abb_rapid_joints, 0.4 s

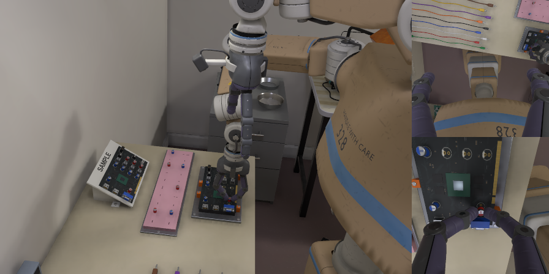R joints 83 43 -115 120 -66 -20 -4, 280 -280 51, 0 0 -100, -98 21 0, 6, tips 0 -11 146, 0 12 146. L joints 158 -16 -133 74 -32 78 -72, 347 8 470, 0 0 -100, 0 -100 0, 126, tips 0 75 146, 0 -74 147. Torso joints 570. Base. Camera 493 626 848, -12 -83 -54, -99 11 6
T_ROB_R: MoveAbsJ [83.2,42.5,-115.5,119.8,-65.5,-19.6,-3.8], vmax, fine, tool0;
T_ROB_R: g_MoveTo 5.8;
T_ROB_R: Set_thumb [0.0,-10.8,145.6];
T_ROB_R: Set_index [0.0,11.6,146.4];
T_ROB_L: MoveAbsJ [157.9,-15.7,-133.2,73.8,-31.6,77.9,-72.5], vmax, fine, tool0;
T_ROB_L: g_MoveTo 126.1;
T_ROB_L: Set_thumb [0.0,74.6,146.0];
T_ROB_L: Set_index [0.0,-74.1,146.5];
Set_torso [569.7];
Set_base [0.0,0.0,0.0];

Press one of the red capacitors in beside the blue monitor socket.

T_ROB_R: MoveAbsJ [82.7,42.5,-115.5,119.2,-65.1,-19.8,-4.4], vmax, fine, tool0;
T_ROB_R: g_MoveTo 0.0;
T_ROB_R: Set_thumb [0.0,-5.7,143.7];
T_ROB_R: Set_index [0.0,3.2,142.8];
